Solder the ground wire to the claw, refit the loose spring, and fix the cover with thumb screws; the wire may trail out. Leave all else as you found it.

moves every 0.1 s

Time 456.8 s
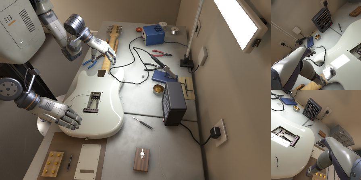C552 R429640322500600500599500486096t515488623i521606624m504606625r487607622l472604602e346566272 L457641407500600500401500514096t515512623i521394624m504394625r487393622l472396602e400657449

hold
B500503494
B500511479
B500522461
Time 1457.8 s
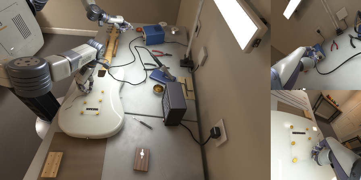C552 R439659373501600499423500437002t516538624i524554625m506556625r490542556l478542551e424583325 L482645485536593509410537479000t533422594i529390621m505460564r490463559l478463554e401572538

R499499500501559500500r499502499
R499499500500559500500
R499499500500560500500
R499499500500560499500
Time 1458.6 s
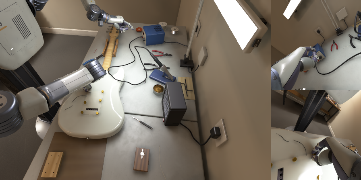C552 R439659373501600499434501575002t515537624i524553625m506555625r490543556l478542551e409588297 L482645484536593509410537479000t533422594i529390621m505460564r490463559l478463554e401572538

R499499501500560500500t499512496i499496498m500494497
R500499501501553499500t499509497i499498499m500496498
R500499501501534499500
Rm499495498
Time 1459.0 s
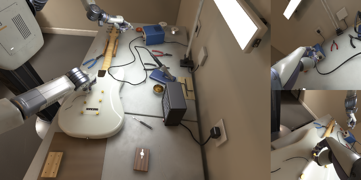C552 R438659373501600499494501600003t514537624i524553625m507556626r490543556l478542551e400584286 L482645485536593509410537479000t533422594i529390621m505460564r490463559l478463554e401572538

Rt501510497
Rt501511497m499494497
hold
Rt500505499i500499500m500498499
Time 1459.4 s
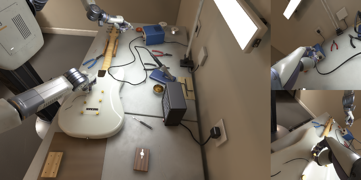C552 R438659373501600499497501600003t514537624i523553625m506555625r490543556l478542551e399584286 L482645485536593509410537479000t533422594i529390621m505460564r490463559l478463554e401572538

R501499501500498500500t500499500i500501500m500501500
R501499501500497500500t500497500i500503500m500503500
R501499501500496500500t500496500i500505500m500505500
R500500500500483500500t500495499i500508500m500506500r500499502l500499501
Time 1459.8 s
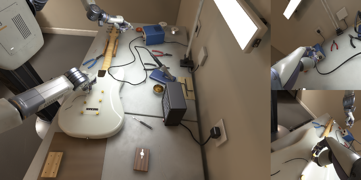C552 R439659373501600500494501600009t514533625i524556625m506559625r490543556l478542551e400584286 L482645485536593509410537479000t533422594i529390621m505460564r490463559l478463554e401572538

R500501499499463500500i500506500r500498506l501498505
R500501500500446501500t501499500m501502500r500499504l500499504
R501500501500440501500r500497504l500499503
R501500501500439501500r500498504l500500502
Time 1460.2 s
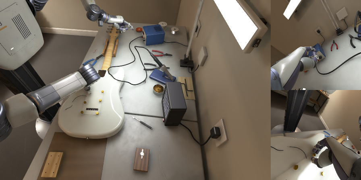C552 R439659373501600500441501581017t515530624i524562625m506563625r490541561l478540555e408589295 L482645485536593509410537479000t533422594i529390621m505460564r490463559l478463554e401572538

R501500501499439500500
R500500500499440500500l501500502
R500500500499440500500r500500502
R500500500499440501500l500500502
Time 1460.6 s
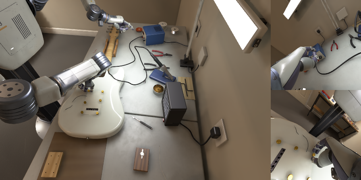C552 R439659373501600500401501516017t515531624i524562625m507563625r490540564l478540557e418589311 L482645485536593509410537479000t533422594i529390621m505460564r490463559l478463554e401572538

R501500501499441500500r500501501l500500502
R500500501499440500500r500501501
R500500500499440500500
R500500500499440500500
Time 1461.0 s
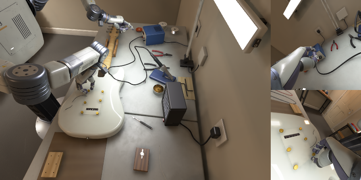C552 R439659374500600500418500443017t515531624i524562625m507563625r490540566l478540559e424585323 L482645485536593509410537479000t533422594i529390621m505460564r490463559l478463554e401572538

R500500500499440500500l501499500e506480518
R500500501499440500500
R499500501499440500500
R499500500500441500500
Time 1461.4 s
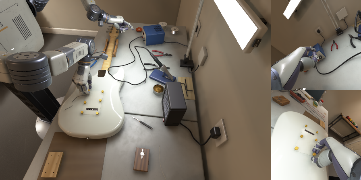C552 R439659374501600499482499402017t515531624i524562625m507563625r490540566l479539559e425578329 L482645485536593509410537479000t533422594i529390621m505460564r490463559l478463554e400572538

R499500500500440500500
R500500499500441500500
R499500500499440501500e493483480
R499500500500441501500e488499463
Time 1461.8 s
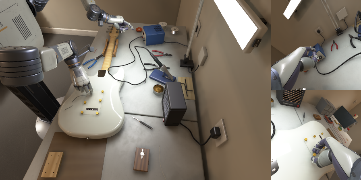C552 R439659374501600499555499417017t515531624i524562625m507563625r490540566l479539559e424570325 L482645485536593509410537479000t533422594i529390621m505460564r490463559l478463554e400572538

R499500500500440501500e482511449
R500500499500440500500e477505446
R500500498500441499500
R500500499500440500500
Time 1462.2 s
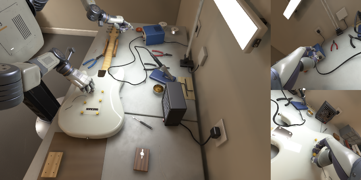C552 R438659374500600499598500479017t515531624i524562625m507563625r490540566l479539559e416571307 L482645484536593509410537479000t533422594i529390621m505460564r490463559l478463554e401572538

R500499500501440500500e464492449
R500499499501455500500e469504458
R501500498501476500500
R502500499501493500500
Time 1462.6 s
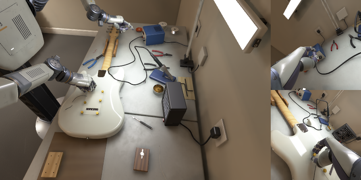C552 R438659373500600499593500537017t515531624i524562625m507563625r490540566l479539559e406569293 L482645484536593509410537479000t533422594i529390621m505460564r490463559l478463554e401572538

hold
hold
hold
hold
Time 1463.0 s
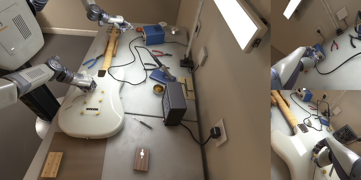C552 R438659374500600500593500538017t515531624i524562625m507563625r490540566l479539559e406569293 L482645485536593509410537479000t533422594i529390621m505460564r490463559l478463554e401572538

R500501499
R500501499
hold
hold
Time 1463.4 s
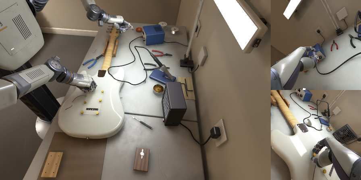C552 R438659373500600500593500537017t515531624i524562625m507563625r490540566l479539559e405569292 L482645485536593509410537479000t533422594i529390621m505460564r490463559l478463554e401572538

hold
R500500500500501500500t500505500i500496500m500495500e499507499
R499500500500502500500e498511497
R499500500500503500500t500505500i500496500m500495500e497513494
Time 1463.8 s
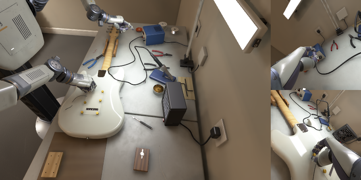C552 R438659373500600500593500536010t515534625i524560625m507559625r490540566l479539559e405571292 L482645485536593509410537479000t533422594i529390621m505460564r490463559l478463554e401572538

R500500500500503500500t500505500i500496500m500494500e498511496
R500500500500503500500t500505500i500496501m500499500e499508498
R500500500500506500500t500500499i500496500e501507500
R500501500500523500500t500500499i500494500
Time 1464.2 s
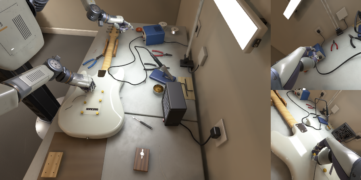C552 R438659373500600500595500532006t515536625i524556626m507558626r490540566l479539559e404574291 L482645485536593509410537479000t533422594i529390621m505460564r490463559l478463554e401572538

R500501501500542500500t500506498i499497499m499495498e523521526
R500501501500556500500t501512497i499496498m499493498r500500497l500501498e531524540
R500500501499560500500t501514496i498496497m499493497l501500497
R500500500499560500500t502514496i498494497m500493497r500500497l501500497
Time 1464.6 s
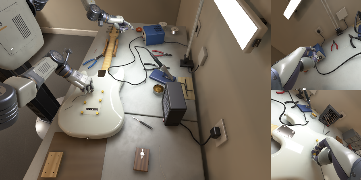C552 R438659373500600500596500471003t515538624i524555626m506556626r490540564l479539557e414583302 L482645485536593509410537479000t533422594i529390621m505460564r490463559l478463554e401572538

R500500500499559500500t502514496m500493497r500500497l501500498e522523544
R501500500499560500500r500500497l500500498e522501546
R501500500499560500500i499493497r500500497l500500498e521479546
R500500499499561500500r500500497l500500498e518466544
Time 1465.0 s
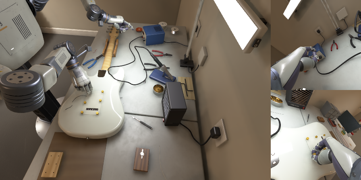C552 R439659374500600500549500413002t515538625i524555625m506556626r490540561l479539555e422585319 L482645485536593509410537479000t533422594i529390621m505460564r490463559l478463554e401572538

R500500499500560499500e511476532
R500499499500559500500i498494498r500501497l500501498e506485522 Le498503501
R500500499500559500500e503500510
R500499499500560500500
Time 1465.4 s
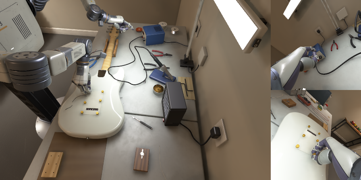C552 R439659374501600499474500403002t515538625i524555625m506556626r490541557l479540552e425579328 L482645485536593509410537479000t533422594i529390621m505460564r490463559l478463554e400573538

R499500499500560500500
R499500498501560500500r499501499l500501499
R499500498501560500500
R498499499501559500500
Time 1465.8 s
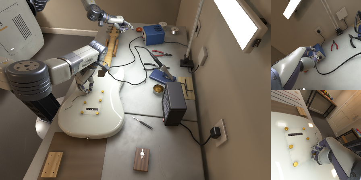C552 R439659373501600499414500449002t515538625i524555625m506556626r490541556l478541551e424585323 L482645485536593509410537479000t533422594i529390621m505460564r490463559l478463554e400573538

R498499499500560500500t501514495r500502499l500501500
R498499499500560500500
R498500499501560500500
R498499499501560499500
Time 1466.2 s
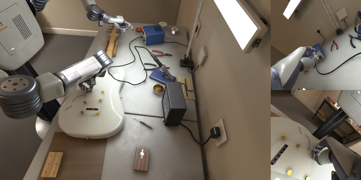C552 R439659373500600499403500523002t515538625i524554625m506556626r490543556l478542551e418588310 L482645485536593509410537479000t533422594i529390621m505460564r490463559l478463554e400573538

R498499500501560499500
R498499500501559499500
R498499500501560499500
R498499500501561499500
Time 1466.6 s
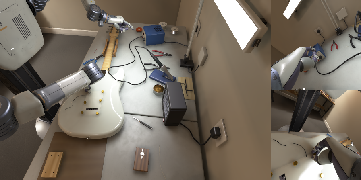C552 R439659373500600499446501584002t515538625i524554625m506556626r490543556l478542551e407589294 L482645485536593509410537479000t533422594i529390621m505460564r490463559l478463554e400573538

R498499501501557499500
R498499501501538499500
R499499501501518499500
R499499501t502514495m500492496
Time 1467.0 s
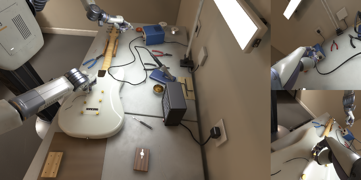C552 R439659373500600499497501600002t514538625i524554625m506556626r490543556l478542551e399585285 L482645485536593509410537479000t533422594i529390621m505460564r490463559l478463554e400573538

hold
hold
R499499501t501507498i499497499m499496498
R499499501500498500500t500501500i500501500m499500500
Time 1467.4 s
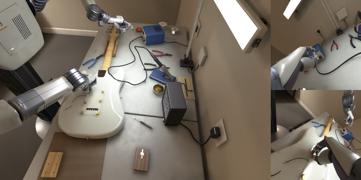C552 R439659373500600499497501600003t515538625i524554625m506556626r490543556l478542551e399585285 L482645485536593509410537479000t533422594i529390621m505460564r490463559l478463554e400573538

R499499501500497500500t500498500i500502500m500502500
R500499501500493500500t500496500i500504500m500504500
R500500500500477500500t500494499i500508500m500507499r500499502l500499501
R501500499500457500500t501494499i500506500r500496503l501498505
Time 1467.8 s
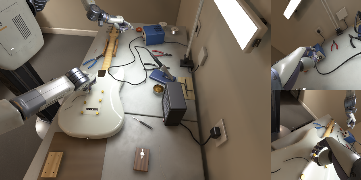C552 R438659373500600499486501599012t514533625i524559625m506560626r490543556l478542551e400586287 L482645485536593509410537479000t533422594i529390621m505460564r490463559l478463554e400573538

R501501500500444500500t501497500m500503500r500499505l500499503
R501500501500440500500t501500500r500499503l501498503
R500500501500439500500t500501500r500501505l501498503
R500499501499440500500
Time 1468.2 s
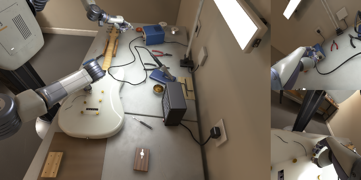C552 R439659373501600500423501564018t515530624i524562625m506564626r490541562l478539556e411590299 L482645485536593509410537479000t533422594i529390621m505460564r490463559l478463554e400573538

R501500500499439500500r500501503
R501500500499439500500r500500502l500500502
R501500500499440500500
R500500501499439500500m500499500
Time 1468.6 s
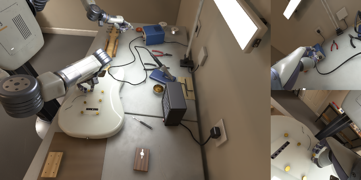C552 R439659373500600501400500491017t515530624i524562625m506563626r490541565l478538559e420589315 L482645485536593509410537479000t533422594i529390621m505460564r490463559l478463554e400573538

R500500501499440500500r500499501l500501501
R500501500499440500500
R501500500499440499500
R500500500499439500500e505481515
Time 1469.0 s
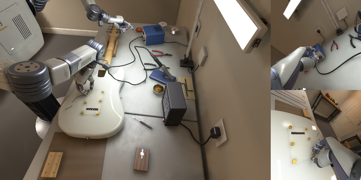C552 R439659373500600500435500424017t515530624i524562625m506563626r490540566l478539560e424584325 L482645485536593509410537479000t533422594i529390621m505460564r490463559l478463554e400573538

R499500501499440500500
R499500500499441500500
R499500500500441500500
R500500500500440500500
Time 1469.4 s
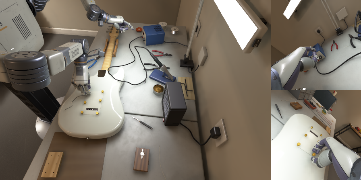C552 R439659373501600499506499400017t515530624i524562625m506563626r490540566l478539560e425577327 L482645485536593509410537479000t533422594i529390621m505460564r490463559l478463554e400573538

R500500500500440501500
R499500500499440501500e492483478
R499500500500440501500e486500460
R499500500500441500500e480512446
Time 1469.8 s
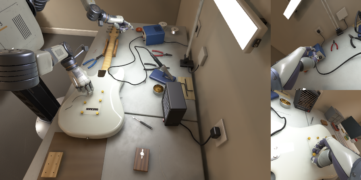C552 R438659374500600499574500433017t515530624i524562625m506563626r490540566l478539560e422571319 L482645485536593508410537479000t533422594i529390621m505460564r490463559l478463554e400573538

R500500499501441500500
R500500498500441499500
R500499499500440500500e468483452
R500499500500443500500e464498449
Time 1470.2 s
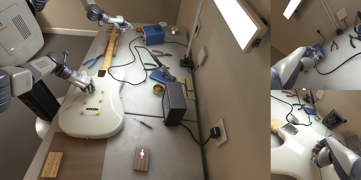C552 R438659373500600499600500503017t515530624i524562625m506563626r490540566l478539560e412568301 L482645485536593509410537479000t533422594i529390621m505460564r490463559l478463554e400573538

R501499499501461500500
R502500498501482499500e485506480
R501500499501496500500
R501500501
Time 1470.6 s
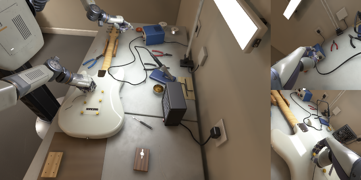C552 R438659373501600499593500538017t515530624i524562625m506563626r490540566l478539560e405570292 L482645484536593509410537479000t533422594i529390621m505460564r490463559l478463554e400573538

hold
hold
hold
R500501500500501500500t500505500i500496500m500494500
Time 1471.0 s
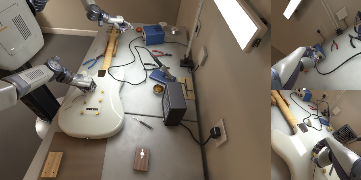C552 R438659373500600500593500537017t515530624i524562625m506563626r490540566l478539560e405570292 L482645485536593509410537479000t533422594i529390621m505460564r490463559l478463554e400573538

R501502500500502500500
R500502500500503500500t500505500i500495500m500494499
R500501500500503500500t500505500i500495500m500494499
R500500500500503500500i500495500m500499500
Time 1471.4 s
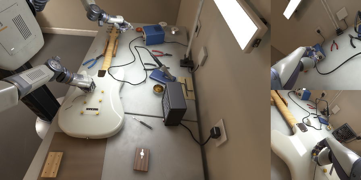C552 R438659373500600500594500534006t515536625i524557625m506556626r490540566l478539560e405571292 L482645485536593509410537479000t533422594i529390621m505460564r490463559l478463554e400573538

R500500500500506500500t500499500i500495500
R500501500500523500500t500504499i499499500m500497499
R500501500500542500500t501509497i499497498m500495497r500500498l501500498
R500501501500556500500t501512496i499497498m500494497r500500497e528531535
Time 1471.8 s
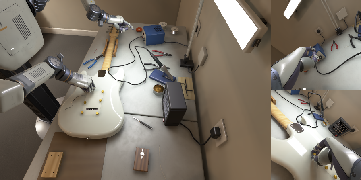C552 R438659373500600500600500509004t515537625i524555626m506556626r490540566l478539559e409576295 L482645485536593509410537479000t533422594i529390621m505460564r490463559l478463554e400573538

R500500501500560500500t502512496i499495498m500494497r500500497l501500497
R501500501499561500500t502512496m500494497r500500497
R501500500499560500500t502513496i498494498m500493497r500500497l501500497e520530541
R501500500499560500500r500500497e520509544
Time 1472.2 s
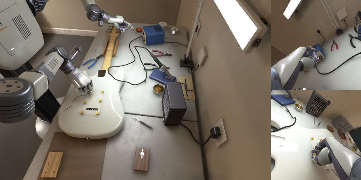C552 R438659373500600500578500437003t515538624i524555625m507555625r490540562l479539556e418588310 L482645485536593509410537479000t533422594i529390621m505460564r490463559l478463554e400573538

R501500500499560500500r500500497l500500498e520485546
R501500500499560500500r500501497l500500498e517468544 Le501499499
R501499500500561499500e512474534
R501499499500560499500r500501498l500501498e507484522
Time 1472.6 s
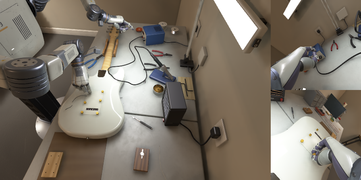C552 R439659374500600499512499401003t515537624i524555625m507555625r490541558l479539553e424580325 L482645485536593509410537479000t533422594i529390621m505460564r490463559l478463554e400573538

R500500499500560500500
R500499499500560500500
R500500499501560500500m499494497r499501499l500501499e497515489
R500500499501559500500
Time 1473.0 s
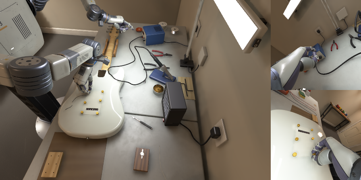C552 R439659373501600499439500421003t515537624i524555625m507555625r490541557l478541552e425583327 L482645485536593509410537479000t533422594i529390621m505460564r490463559l478463554e400573538

R500499499501559500500
R499499499500560500500r500502499l500501499
R499499499500560500500
R499499499500559500500e482514461
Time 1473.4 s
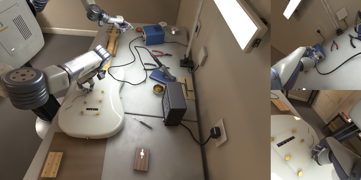C552 R439660373500600499401500485003t515537625i524555625m506555625r490543556l478542551e421588318 L482645485536593509410537479000t533422594i529390621m505460564r490463559l478463554e400573538

R499499499501560499500
R498500499501561499500
R498499499501561499500
R498499499501560499500
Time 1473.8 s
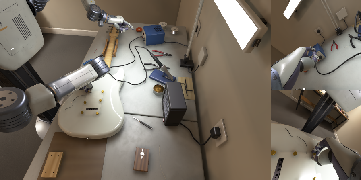C552 R439660373500600499419501559002t515537625i524555625m506555625r490543556l478542550e412591302 L482645485536593509410537479000t533422594i529390621m505460564r490463559l478463554e400573538

R498499500500559499500
R498499500500559499500
R498499500501556499500
R499499500502538499500
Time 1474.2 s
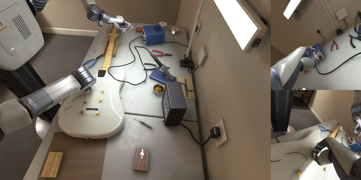C552 R439660373500600498481502598002t515538624i524555625m506555625r490543556l478542550e401589287 L482645485536593509410537479000t533422594i529390621m505460564r490463559l478463554e400573538

R499499501501518499500
R499499501
R499499501500500499500t503511496i499496498m500495498
Rt503509497m500496498
